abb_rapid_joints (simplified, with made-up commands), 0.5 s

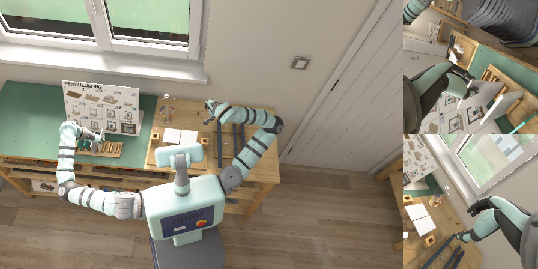R joints 123 84 -41 125 151 -137 123, 382 -200 431, 16 0 -99, 99 0 16, 50, tips 13 8 105, 20 70 105, 5 71 106. L joints 49 67 -11 85 146 -116 -59, 539 345 133, 37 -10 -92, 38 92 5, 2, tips 13 -32 104, 20 -46 105, 6 -47 105. Torso joints 164. Base. Camera -348 122 1486, 50 -20 -84, -27 -96 7
T_ROB_R: MoveAbsJ [122.9,83.8,-41.4,124.5,151.1,-137.2,122.7], v10, fine, tool0;
T_ROB_R: g_MoveTo 50.2;
T_ROB_R: Set_thumb [12.8,7.5,104.5];
T_ROB_R: Set_index [20.4,70.1,105.4];
T_ROB_R: Set_middle [5.4,70.6,105.5];
T_ROB_L: MoveAbsJ [49.5,67.1,-10.9,84.8,145.6,-116.0,-58.5], v10, fine, tool0;
T_ROB_L: g_MoveTo 1.6;
T_ROB_L: Set_thumb [13.0,-32.3,104.0];
T_ROB_L: Set_index [19.8,-46.2,105.4];
T_ROB_L: Set_middle [5.8,-46.7,105.1];
Set_torso [164.5];
Set_base [0.0,0.0,0.0];

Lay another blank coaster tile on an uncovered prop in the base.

T_ROB_R: g_MoveTo 50.0;
T_ROB_R: Set_thumb [12.8,6.6,104.5];
T_ROB_R: Set_index [20.4,70.3,105.5];
T_ROB_R: Set_middle [5.4,70.7,105.5];
T_ROB_L: MoveAbsJ [51.8,62.3,-10.6,98.2,134.3,-114.2,-63.5], v150, fine, tool0;
T_ROB_L: g_MoveTo 0.5;
T_ROB_L: Set_thumb [13.8,-42.7,99.8];
T_ROB_L: Set_index [19.3,-41.1,103.6];
T_ROB_L: Set_middle [5.2,-42.8,102.8];
Set_base [0.0,-0.2,0.0];
